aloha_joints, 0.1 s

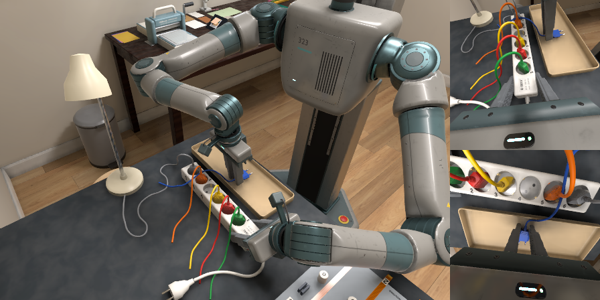R joints 76 23 -82 116 -92 95 103, 452 -32 20, -16 4 -99, -19 -98 -1, 23. L joints 45 34 -37 97 -87 89 -55, 580 109 21, -14 -69 -71, -98 20 0, 55. Torso joints 600. Camera 954 383 708, -55 -51 -66, -68 73 0
[0.782, 0.592, -0.652, 1.696, -1.524, 1.556, -0.963, 0.43, 1.324, 0.401, -1.436, 2.027, -1.606, 1.661, 1.803, 0.18, 0.600]

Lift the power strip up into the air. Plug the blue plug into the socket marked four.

[0.783, 0.591, -0.652, 1.694, -1.523, 1.557, -0.964, 0.35, 1.397, 0.411, -1.383, 2.107, -1.586, 1.681, 1.823, 0.10, 0.600]
